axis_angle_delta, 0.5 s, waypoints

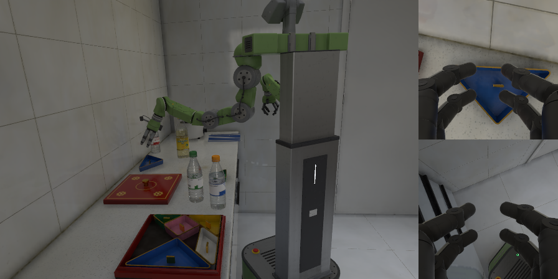R 529 -246 217, 27 -32 -91, -77 -64 0, 27, tips 18 -22 146, 18 22 146, -18 22 146, -18 -22 146. L 469 660 145, 15 47 -87, 95 -31 -1, 27, tips 18 22 146, 18 -22 147, -18 -22 147, -18 22 146. Base. Camera -1052 850 538, 90 -35 -26, -37 -93 -6

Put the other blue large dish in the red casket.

right position: 0.0 0.0 0.0; thumb: 0.0 0.0 0.0; index: 0.0 0.0 0.0; middle: 0.0 0.0 0.0; ring: 0.0 0.0 0.0
left position: 2.5 0.0 -3.7; rotation: 0.20 -0.19 -0.96 1.6; gripper: 2.8; thumb: 0.0 0.0 0.0; index: 0.0 -0.1 0.0; middle: 0.0 0.0 0.0; ring: 0.0 0.0 0.0
base: 0.0 0.0 0.0
